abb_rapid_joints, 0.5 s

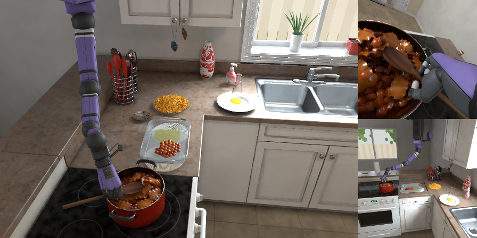R joints 127 45 41 -16 -53 -1, -373 -600 105, 3 5 -100, -34 -94 -6, 9, tips 17 28 104, 18 67 105, 7 36 87, -9 31 78, -18 32 70. Torso joints 566. Base. Camera -850 -1339 1032, 63 54 -55, 64 -76 0
MoveAbsJ [127.4,45.2,40.9,-16.4,-52.7,-1.3], vmax, fine, tool0;
g_MoveTo 8.7;
Set_thumb [17.5,27.8,104.2];
Set_index [17.7,67.0,105.2];
Set_middle [6.6,36.0,86.7];
Set_ring [-8.6,31.4,78.2];
Set_little [-18.4,32.4,70.3];
Set_torso [566.2];
Set_base [0.0,0.0,0.0];

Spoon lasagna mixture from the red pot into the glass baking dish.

MoveAbsJ [127.4,45.1,41.8,-16.8,-53.5,-0.9], vmax, fine, tool0;
g_MoveTo 9.3;
Set_thumb [17.6,27.2,104.5];
Set_index [18.1,66.8,104.9];
Set_middle [6.4,36.2,86.4];
Set_ring [-8.5,31.4,77.6];
Set_little [-18.2,32.7,70.9];
